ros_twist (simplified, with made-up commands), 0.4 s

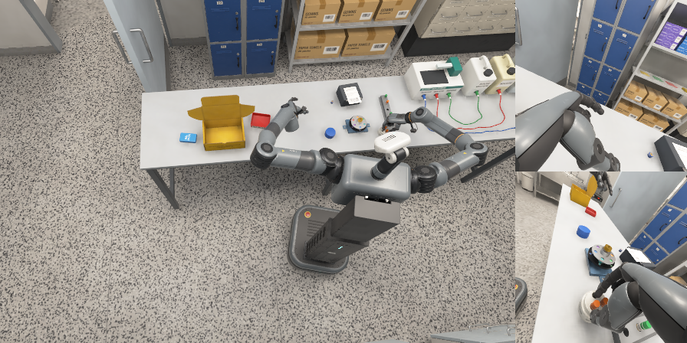R 529 -185 958, -10 4 -99, 35 94 0, 11, tips 17 27 123, 25 65 125, 6 44 75, -13 40 67. L 490 344 1099, 55 -59 -59, -67 -74 11, 53, tips 17 1 123, 28 -93 125, 6 -44 75, -13 -40 67. Base. Camera -555 451 2639, 38 3 -93, 17 -98 3

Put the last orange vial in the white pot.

right_twist: {linear: {x: 0.065, y: -0.003, z: 0.083}, angular: {x: 0.00, y: 0.00, z: -0.15}}
right_gripper: {position: 0.010}
right_thumb: {thumb_x: -0.001, thumb_y: 0.004, thumb_z: 0.000}
right_index: {index_x: -0.001, index_y: -0.003, index_z: 0.000}
right_middle: {middle_x: 0.000, middle_y: 0.000, middle_z: 0.000}
right_ring: {ring_x: 0.000, ring_y: 0.000, ring_z: 0.000}
left_twist: {linear: {x: 0.000, y: 0.000, z: 0.000}, angular: {x: 0.00, y: 0.00, z: 0.00}}
left_gripper: {position: 0.053}
left_thumb: {thumb_x: 0.000, thumb_y: 0.000, thumb_z: 0.000}
left_index: {index_x: 0.000, index_y: 0.000, index_z: 0.000}
left_middle: {middle_x: 0.000, middle_y: 0.000, middle_z: 0.000}
left_ring: {ring_x: 0.000, ring_y: 0.000, ring_z: 0.000}
cmd_vel: {linear: {x: 0.000, y: 0.000}, angular: {z: 0.000}}
